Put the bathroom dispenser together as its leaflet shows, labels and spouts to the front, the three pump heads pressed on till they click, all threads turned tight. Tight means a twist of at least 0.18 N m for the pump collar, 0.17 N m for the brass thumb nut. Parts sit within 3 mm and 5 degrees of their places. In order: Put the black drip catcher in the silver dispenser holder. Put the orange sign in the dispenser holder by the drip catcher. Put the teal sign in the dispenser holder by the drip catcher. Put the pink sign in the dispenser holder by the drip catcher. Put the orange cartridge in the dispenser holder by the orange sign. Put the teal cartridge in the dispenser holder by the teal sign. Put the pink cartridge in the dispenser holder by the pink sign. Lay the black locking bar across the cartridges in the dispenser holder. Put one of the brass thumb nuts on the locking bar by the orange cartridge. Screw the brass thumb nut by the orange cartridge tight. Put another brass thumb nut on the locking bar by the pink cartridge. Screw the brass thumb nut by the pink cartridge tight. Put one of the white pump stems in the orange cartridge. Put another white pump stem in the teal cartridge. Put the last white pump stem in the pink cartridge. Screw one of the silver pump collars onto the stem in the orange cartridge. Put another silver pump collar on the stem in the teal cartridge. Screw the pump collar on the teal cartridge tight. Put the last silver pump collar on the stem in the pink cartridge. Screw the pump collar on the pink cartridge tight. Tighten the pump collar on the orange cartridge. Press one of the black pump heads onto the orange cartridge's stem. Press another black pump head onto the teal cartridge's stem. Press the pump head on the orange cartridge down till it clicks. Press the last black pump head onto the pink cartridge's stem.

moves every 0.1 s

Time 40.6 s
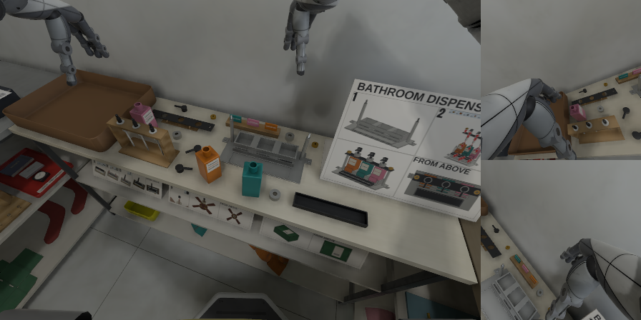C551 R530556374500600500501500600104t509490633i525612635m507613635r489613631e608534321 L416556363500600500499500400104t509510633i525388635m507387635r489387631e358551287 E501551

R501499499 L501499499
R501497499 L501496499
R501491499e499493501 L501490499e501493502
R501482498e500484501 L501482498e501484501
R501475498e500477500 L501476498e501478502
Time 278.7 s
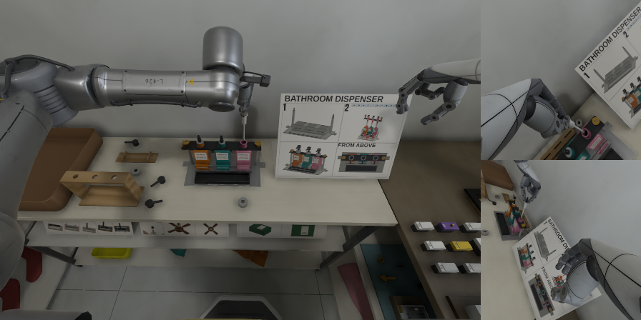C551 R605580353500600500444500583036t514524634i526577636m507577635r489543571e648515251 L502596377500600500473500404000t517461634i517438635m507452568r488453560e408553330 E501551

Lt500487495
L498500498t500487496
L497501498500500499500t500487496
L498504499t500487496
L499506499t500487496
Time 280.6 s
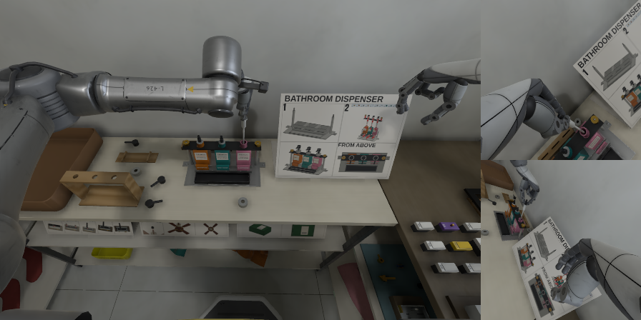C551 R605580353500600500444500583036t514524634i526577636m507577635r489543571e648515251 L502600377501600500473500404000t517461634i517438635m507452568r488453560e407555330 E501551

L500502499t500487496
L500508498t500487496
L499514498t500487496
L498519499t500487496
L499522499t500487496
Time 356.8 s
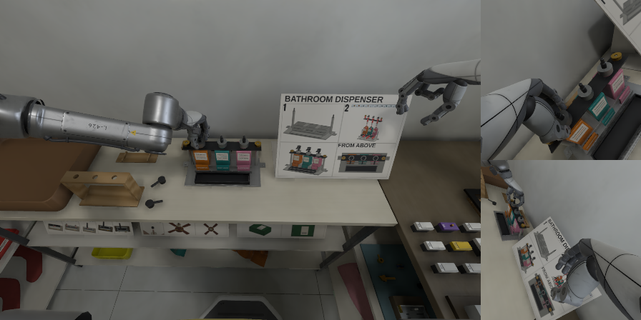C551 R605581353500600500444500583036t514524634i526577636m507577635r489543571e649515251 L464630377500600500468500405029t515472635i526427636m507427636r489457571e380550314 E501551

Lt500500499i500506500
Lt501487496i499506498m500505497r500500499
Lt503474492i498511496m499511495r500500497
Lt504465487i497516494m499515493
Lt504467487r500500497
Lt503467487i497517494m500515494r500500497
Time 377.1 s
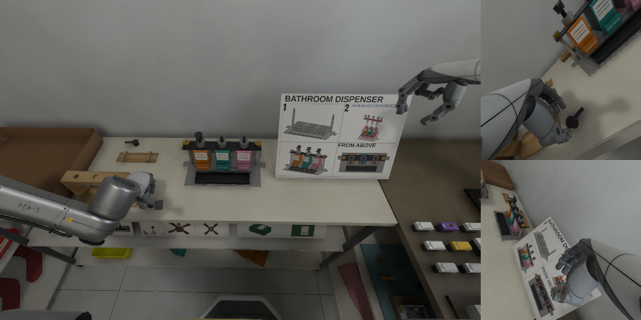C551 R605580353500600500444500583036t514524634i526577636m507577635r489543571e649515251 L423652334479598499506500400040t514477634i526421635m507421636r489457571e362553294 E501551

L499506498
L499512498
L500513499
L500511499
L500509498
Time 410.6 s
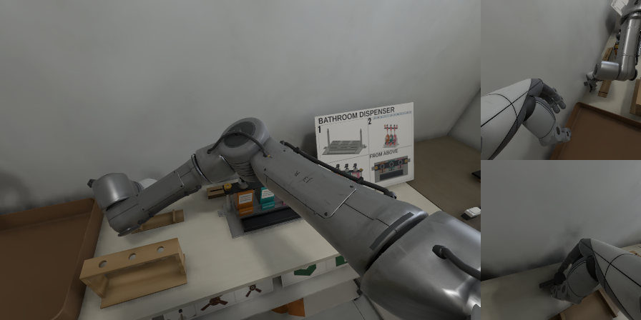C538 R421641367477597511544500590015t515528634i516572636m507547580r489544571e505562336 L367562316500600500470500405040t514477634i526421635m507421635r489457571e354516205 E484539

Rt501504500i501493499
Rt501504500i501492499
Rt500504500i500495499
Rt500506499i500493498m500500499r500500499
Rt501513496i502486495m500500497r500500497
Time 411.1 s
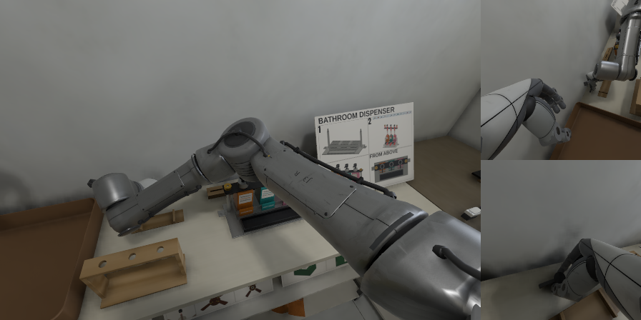C538 R421641367477597511544500590009t515531634i516567636m507547580r489544571e505562336 L367562316500600500470500405040t514477634i526421635m507421635r489457571e354516205 E484539

Rt502519494i504480493m500500496
Rt501519494i503481493r500500497
Rt502520494m500500497r500500497
Rt501519494m500500497r500500497
Rt501519494m500500497r500500497
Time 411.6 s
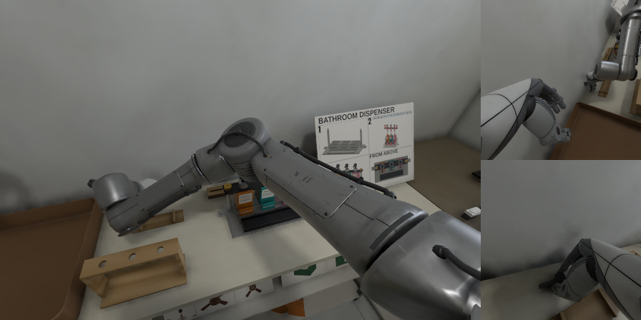C538 R421641367477597511544500590008t515532634i517566635m507547575r489544566e505562336 L367562316500600500470500405040t514477634i526421635m507421635r489457571e354516205 E484539

Rt501519494m500500497r500501497
R503496499t501519494m500500497r500501497e499496500
R504490499500499500500t501519494m500500497r500501497e501491502
R511482500500498500500t501520494m500500497e509485507
R522475501500496500500t501520494m500500497r500501498
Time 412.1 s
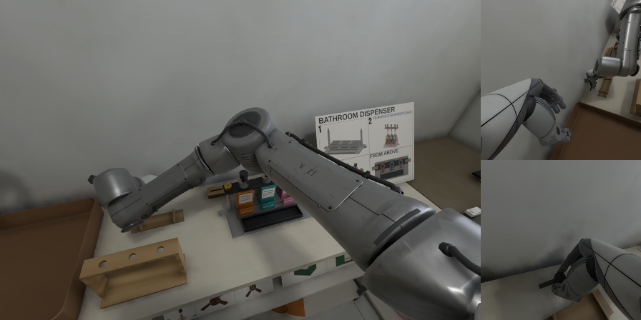C538 R423637367477597511543500590008t516532634i517566635m507547570r489545562e508557337 L367562316500600500470500405040t514477634i526421635m507421635r489457571e354516205 E484539

R534472502500495500500t501520494m500501498
R544469503500495500500t501520494r500502499
R550468504500496500500t501520494m500501499e549471517
R551469504499497500500t501520494
R552470503499497499500t501520494
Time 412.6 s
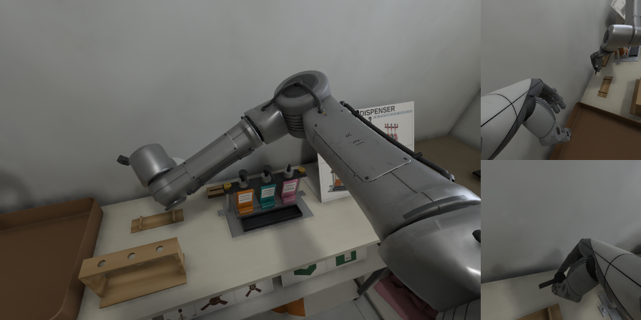C538 R445621369475596510535500594009t516532634i517566635m507548568r489547560e532543347 L367561316500600500470499405040t514477634i526421635m507421635r489457571e354516205 E484539

R553470503499496499500t501520494e554475506
R553472503499495499500t501520494e555475502
R553472503499493499500t501520494e559477498
R553471503500491500500t501520494e563479493
R553470504500489500500t501520494e565478487
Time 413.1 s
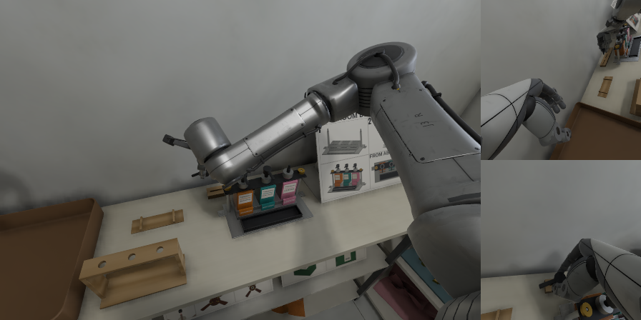C538 R472607371475596507525500597009t516532634i517566635m507548568r489547560e564531347 L366562316500600500470500405040t514477634i526421635m507421635r489457571e354516205 E484539

R553471504499487499500t501520494e567481482
R553472504499485499500t501520494e568481475
R553472504499482500500t501520494e568483468
R553471503499480500500t501520494e567485462
R553472504500478500500t501520494e563487457
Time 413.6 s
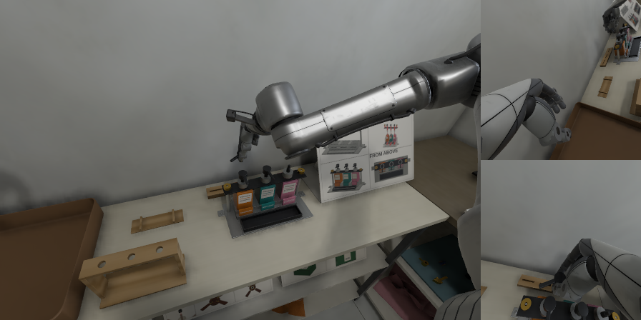C538 R502590373475597498490500600009t516532634i517566635m507548568r489547560e600521333 L366562316500600500470500405040t514477634i526421635m507421635r489457571e353517205 E484539

R555475505500475500500t501520494e556488453
R553482504499472500500t501520494
R548491504499470500500t501520494
R542501505499470500500t501520494i503482494
R535512505499470501500t501520494
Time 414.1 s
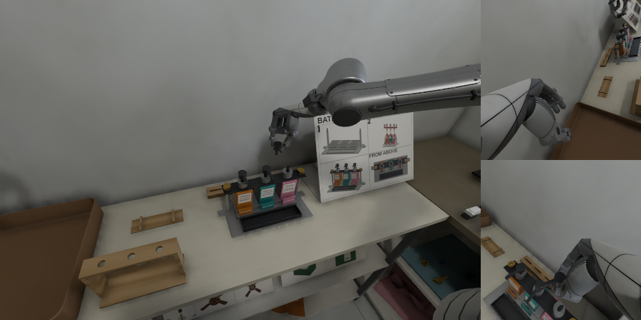C538 R528586376480597484441501581009t516532634i517566635m507548568r489547560e622517312 L366562316500600500470500405040t514477634i526421635m507421635r489457571e353516206 E484539

R528520503500470500500t501520494
R520525502500472500500t501519493i503481493e498516511
R514527500500476500500t501519494
R508524499500482500500t501519494
R504516499500488500500t501519494
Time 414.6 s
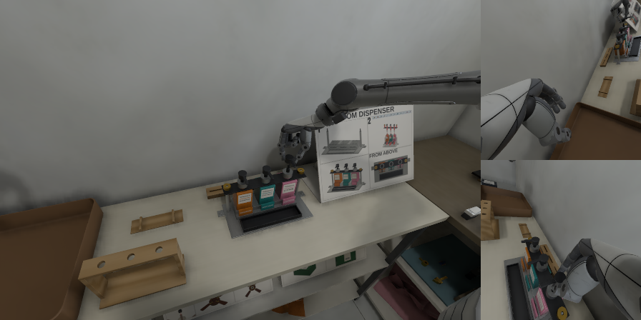C539 R536598376487597478414500551008t516533634i517566635m507548568r489547560e623524315 L366562316500600500470499405040t514477634i526421635m507421635r489457571e353516205 E484539

R502508499500494499500t501519494
R501502499500498499500t501519494
Rt501519494
Rt501519494
R501500499t501519494
R502501499t501519494
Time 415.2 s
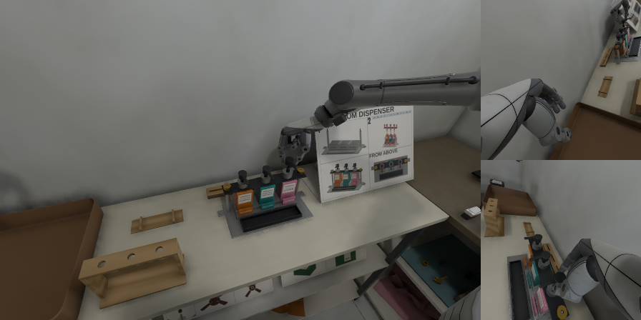C538 R537600376489597477411501546008t516533634i517566635m507548568r489547560e622525316 L366562316500600500470500405040t514477634i526421635m507421635r489457571e353516205 E484539

R502501499500501500500t501519494
R501501499t501519494
R501501499t501519494
Rt501519494
Rt501519494
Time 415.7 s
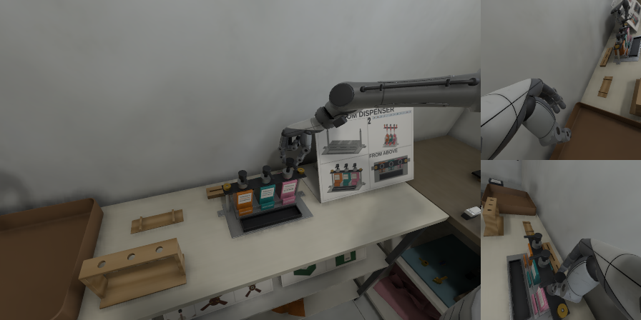C538 R537601376488597477412501547008t516533634i517566635m507548568r489547560e622525316 L366562316500600500470499405040t514477634i526421635m507421635r489457571e353516205 E484539

Rt501519494
Rt501519494
Rt501523492i504477491
R500500498500499500500t502528489i505472488
R500501498500498500500t502529488i505471487
Rt502530488i505470487
R501499499t502529489
R501500499t502529489
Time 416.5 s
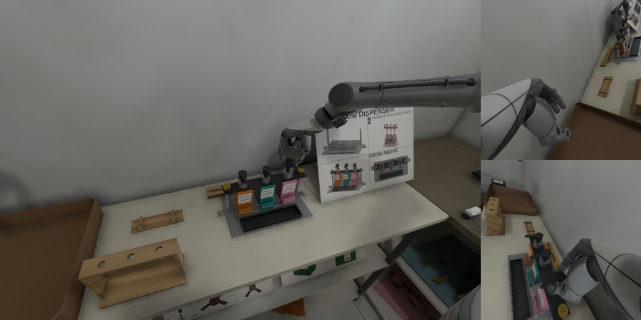C538 R537602376489597477411501545007t516534633i519566636m507548568r489547560e622526316 L366562316500600500470499405040t514477634i526421635m507421635r489457571e353516205 E484539

R500502499t503529488
R500504499t503529488
R501505499t503529488
R501506499t503529489
R501507499t503529489
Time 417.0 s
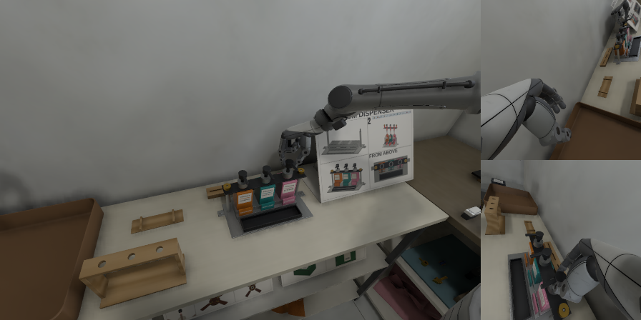C538 R537603376489597477411501545007t516534633i519566636m507548568r489547560e622526317 L366562316500600500470500405040t514477634i526421635m507421635r489457571e353516206 E484539

R501508499t503529489
R501509499t503528489
R501509500t503528489
R502510501t503528489
R502510501t503528489i503473488
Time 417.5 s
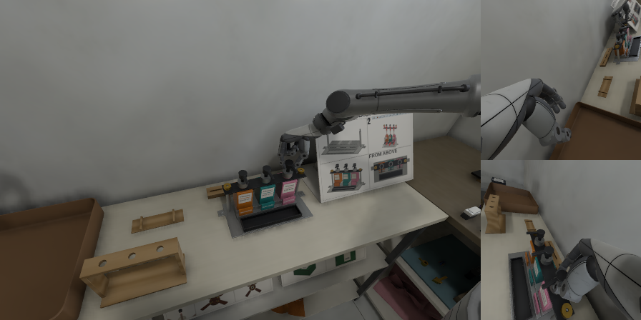C538 R537605376489597477411501545005t516535633i519563635m507548568r489547560e622528318 L366562317500600500470500405040t514477634i526421635m507421635r489457571e353516206 E484539

Rt503528489
R503502501t502523491i502484493
R503500501t502524490
R503498501t502524489
R503496502t502524490
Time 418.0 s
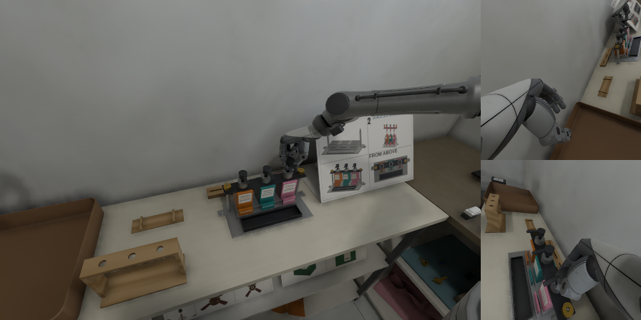C538 R537607376489597477411501545000t517541632i519555633m507549566r489547560e622528318 L366562317500600500470500405040t514477634i526421635m507421635r489457571e353516206 E484539

R502494502t502523490
R502494501t502523490i503481491
Rt502523490
Rt502523490
Rt503523490
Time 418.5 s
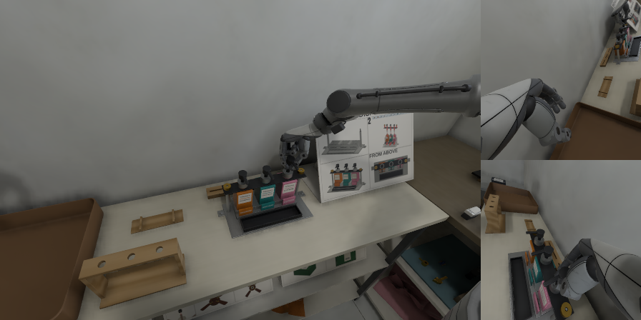C538 R537605376489597477411501545000t517541632i521555633m507549567r489547560e622527317 L366562316500600500470500405040t514477634i526421635m507421635r489457571e353516205 E484539

Rt502523489
R502496500t503524489
R502492500t503524490i501482491
R501490501t503523490
R501490501t503523490e497494501
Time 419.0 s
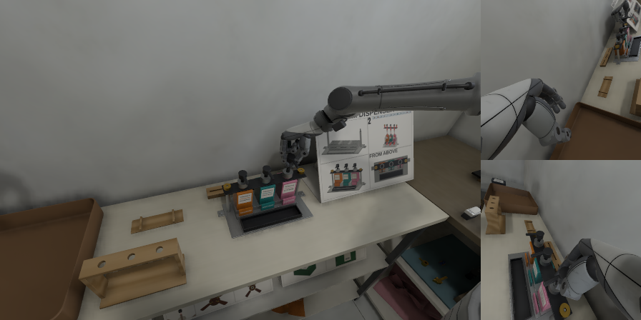C538 R537603376489597477411501545000t517542632i519555633m507549567r489547560e622527317 L366562316500600500470500405040t514477634i526421635m507421635r489457571e353516205 E484539

R501494499t503522490i502484492
Rt502515494i501491496m500500501
Rt502515494
Rt502515494
Rt502516494i501489496
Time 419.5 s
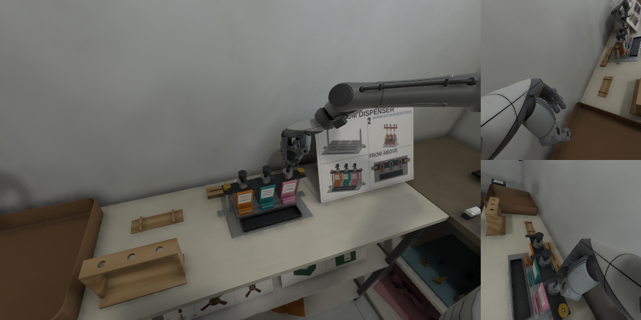C538 R537602376489597477411501545000t517542632i519556633m507550567r489547560e622525316 L366562316500600500470499405040t514477634i526421635m507421635r489457571e353516205 E484539

R501500500t503517493i502488495
R501501501
hold
hold
R501501499
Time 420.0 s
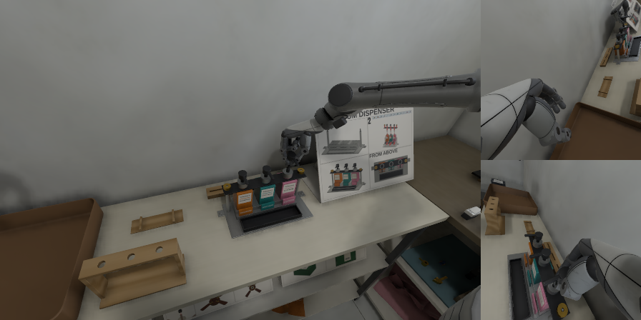C538 R537602376489597477411501545000t517542632i519556633m507550567r489547560e622525317 L366562316500600500470499405040t514477634i526421635m507421635r489457571e353516205 E484539

R501503499
R500505499
R500505499
R501507499t503520491i502486494
R501508499t503523490i502483493
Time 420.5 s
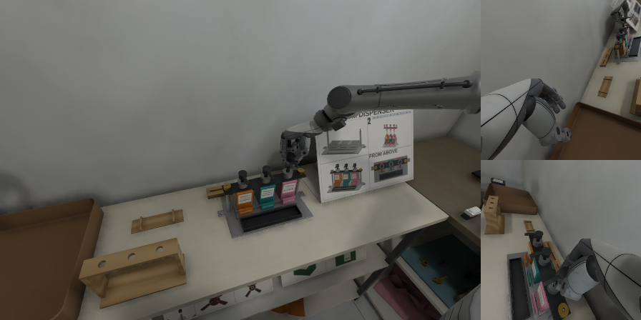C538 R537604377489597477411500545000t517542632i519555632m507550566r489547560e622526318 L366562316500600500470500405040t514477634i526421635m507421635r489457571e353516206 E484539

R502510499t504526488i503481491
R502512499t504525488
R502513499t502524489i502478487
R502515500t502524489i503478488
R503513502t502524489
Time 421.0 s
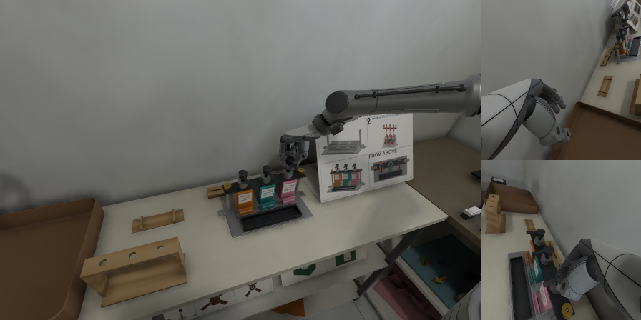C538 R537607377489597477411501545000t517541632i519553631m507549566r489547560e622528319 L366562317500600500470500405040t514477634i526421635m507421635r489457571e353516207 E484539

Rt502524489
Rt502525489
R504502502t502524489
R504500502t502524489
R504497503t502524489
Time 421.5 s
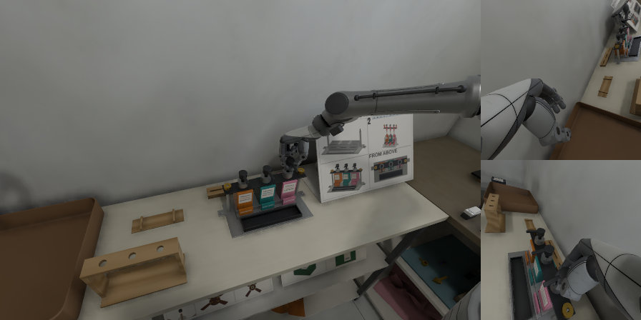C538 R537607376489597477411501545000t517541631i519553632m507549566r489547560e622527319 L366562317500600500470500405040t514477634i526421635m507421635r489457571e353516206 E484539

R504496502t502524489
Rt502524490
Rt502524489
Rt502524489
Rt502524489
R504496503t502524489
R504493503t502524490
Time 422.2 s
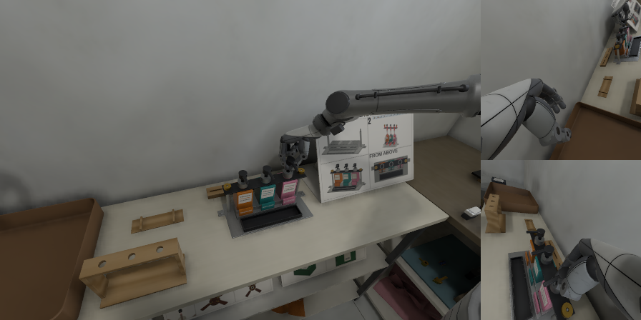C538 R537606376489597476411501545000t517542631i519554632m507549566r489547560e622527318 L366562316500600500470500405040t514477634i526421635m507421635r489457571e353516206 E484539

R503490502t502524490
R503488502t502524490
R503489502t502524489i504477487
Rt502524489i504478488
Rt502524490
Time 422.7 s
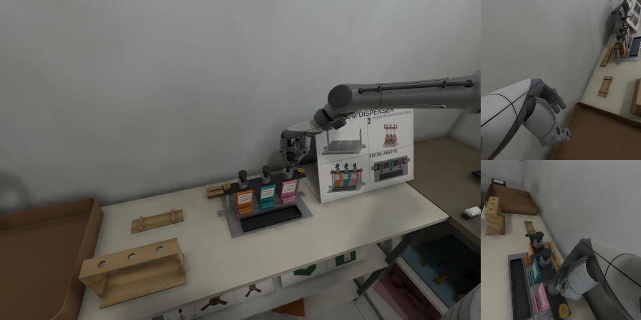C538 R537603376489597477411501545000t517542632i519554632m507550566r489547560e622526317 L366562316500600500470500405040t514477634i526421635m507421635r489457571e353516205 E484539

R502499500t502524489
Rt501519493i503483492
Rt500515494i502487494
Rt500515494
R500497499t501516494
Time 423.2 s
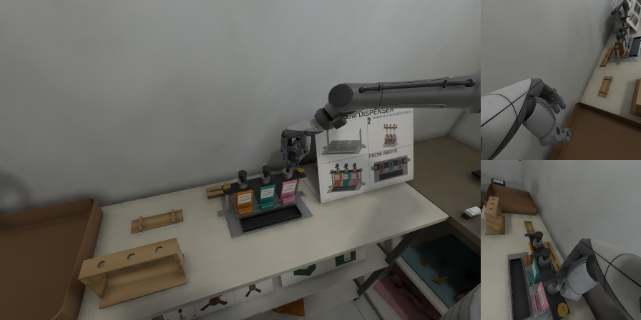C538 R537602376489597477411501545000t517541632i519554632m507549566r489547560e622526317 L366562316500600500470499405040t514477634i526421635m507421635r489457571e353516205 E484539

R500494499501501499500t501516494i503486494
R500494498505502497500t501516494
R500497497509503495500t500516494
R500498496511503495500t501516494
R499499496511503495500t501519493i498484492
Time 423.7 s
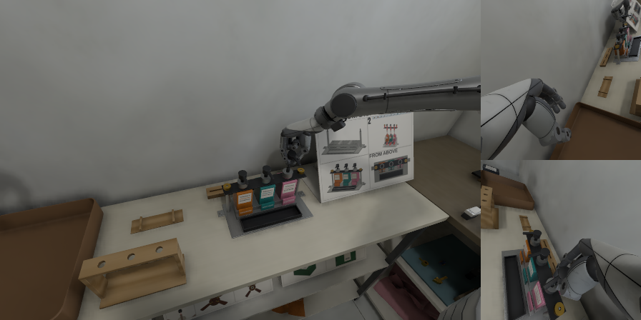C538 R538601376494599488413501549000t517541632i524553632m507549567r489547560e624523314 L366562316500600500470499405040t514477634i526421635m507421635r489457571e353516205 E484539

R499499497509503495500t502519493i498484491
R499499497507502496500t502518493e500496498
R500500498504501498500t502518493
Rt502515494i502487494
Rt501515494
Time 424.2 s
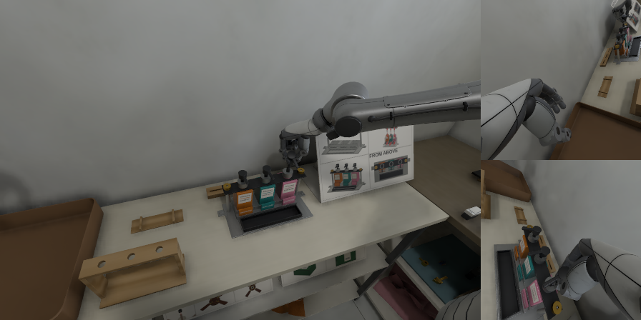C538 R537601376500600498414501552000t517541632i519554632m507549566r489547560e625522312 L366562316500600500470499405040t514477634i526421635m507421635r489457571e353516205 E484539

Rt502515494
Rt502516494i501485493
Rt502516494
R500499499501502500500t502516494
R501500499501505500500
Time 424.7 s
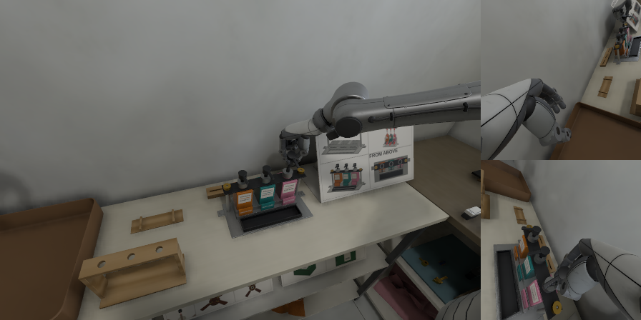C538 R537601376500600499415500553000t517541632i522554632m507549567r489547560e625522312 L366562316500600500470499405040t514477634i526421635m507421635r489457571e353516205 E484539

R501501499500507500500
R501502499
hold
hold
hold
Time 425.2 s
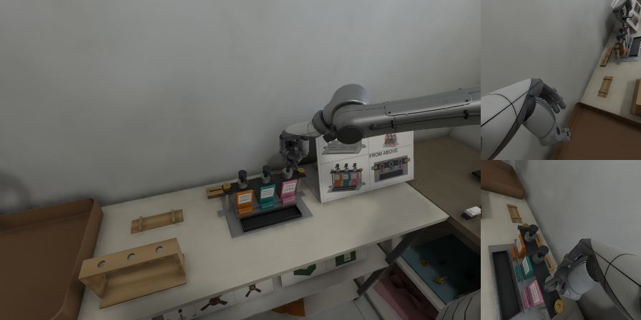C538 R537601376500600498418501558000t517541632i522554632m507549567r489547560e625523312 L366562316500600500470499405040t514477634i526421635m507421635r489457571e353516205 E484539

R501500499500502500500t503517494i500484492
R501501499500505500500
R501501499500506500500
R501499499t504518493
hold
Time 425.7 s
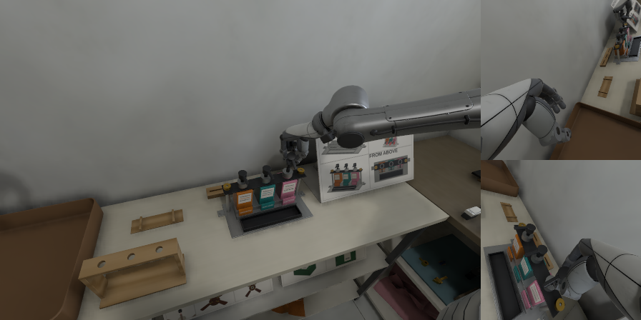C538 R538602376500600498422501563000t517541632i519554632m507549566r489547560e626523311 L366562316500600500470499405040t514477634i526421635m507421635r489457571e353516205 E484539

R500501499
R500503499
R501504499
R501507499t504522491i504481491
R501509499t504525489i504479489
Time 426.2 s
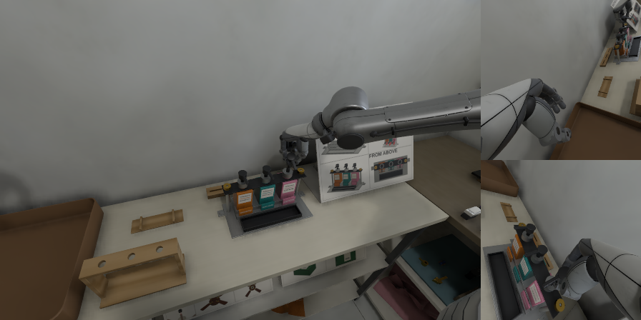C538 R537602377499600499422500563000t517541632i519553631m507549566r489547560e626524312 L366562317500600500470500405040t514477634i526421635m507421635r489457571e353516206 E484539

R501511498t505528487i505477487
R502513498t503528486
R502515498t503528487
R503517498t503528487
R501500500500500500500t503529487
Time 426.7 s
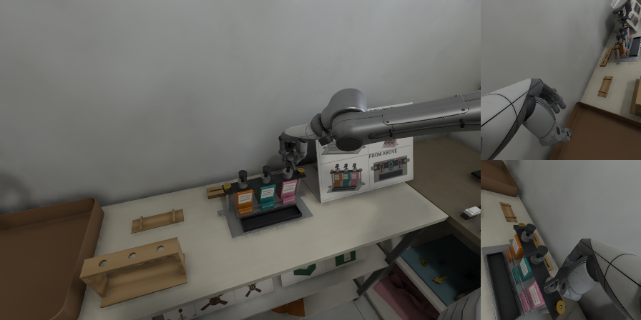C538 R537603377499600500422499563000t517540632i519550630m507549566r489547560e626524313 L366562317500600500470500405040t514477634i526421635m507421635r489457571e353516207 E484539

R502500500t503529487i504480490
Rt503528487i505478488
Rt503527487i505476486
Rt503527487
Rt502527488
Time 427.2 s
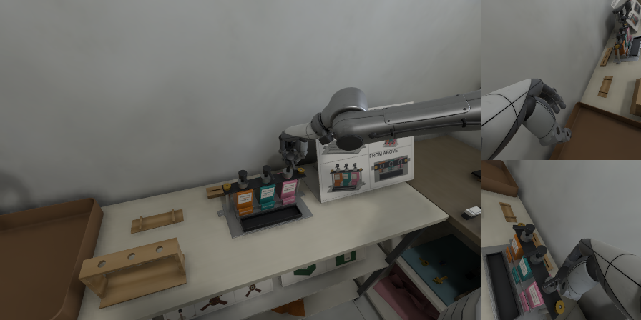C538 R537603377499600500422499563000t517542632i519553632m507549566r489547560e626524312 L366562316500600500470499405040t514477634i526421635m507421635r489457571e353516206 E484539

Rt502527488i505475486
R501497499t503527488
R501493499t503528487
R501492499t502524490i504478488
Rt501518493i503484492
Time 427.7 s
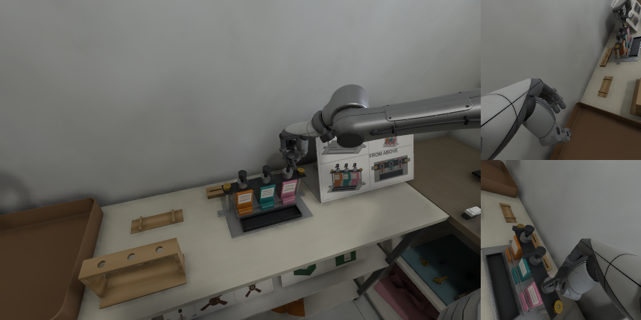C538 R537601377499600500422499563000t517541632i519552632m507550566r489547560e626523311 L366562316500600500470499405040t514477634i526421635m507421635r489457571e353516205 E484539

Rt501518493i503483492
R500499499t501519493
Rt501519493
R500497499t501519493
R501493499t501519493i503482491
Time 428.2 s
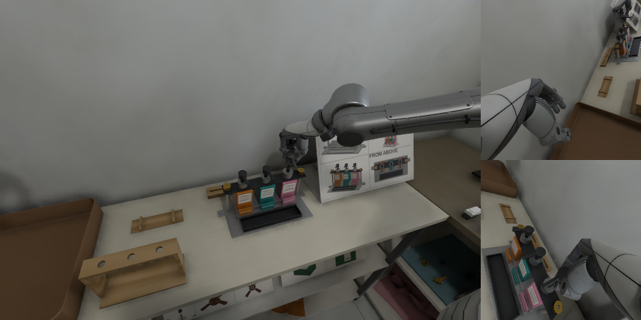C538 R537600377499600500422499563000t517540632i519553632m507549566r489547560e626523311 L366562316500600500470499405040t514477634i526421635m507421635r489457571e353516205 E484539

R501491499t501519493
R501491499t501519493
R500494499t501519493
R500497499t501519493
Rt501519493
